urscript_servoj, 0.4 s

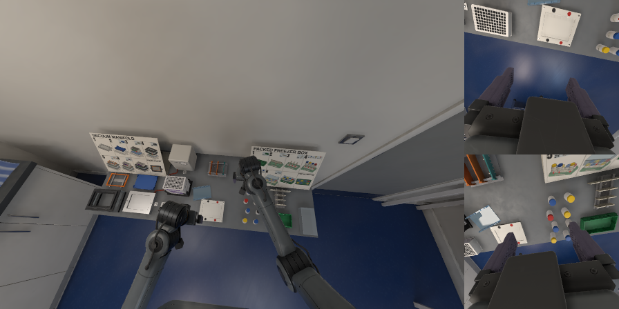R joints 12 -5 -28 86 7 -99 21, 462 -39 264, 0 0 -100, 0 -100 0, 94. L joints -28 7 -12 134 1 -105 13, 254 196 311, 0 0 -100, 0 -100 0, 94. Torso joints 786. Base. Camera 222 6 1039, 44 4 -89, 9 -100 0
servoj([0.2157, -0.0922, -0.4825, 1.4972, 0.1228, -1.7318, 0.3688]) # right
rq_move(0) # right
servoj([-0.4931, 0.1203, -0.2111, 2.3369, 0.0164, -1.8305, 0.2268]) # left
rq_move(0) # left
set_torso([0.786])
set_base([0.000, 0.000, 0.0000])

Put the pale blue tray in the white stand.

servoj([0.2217, -0.0917, -0.4789, 1.4939, 0.1216, -1.7320, 0.3664]) # right
servoj([-0.4840, 0.1184, -0.2141, 2.3324, 0.0158, -1.8322, 0.2290]) # left
set_base([0.011, -0.007, 0.0001])
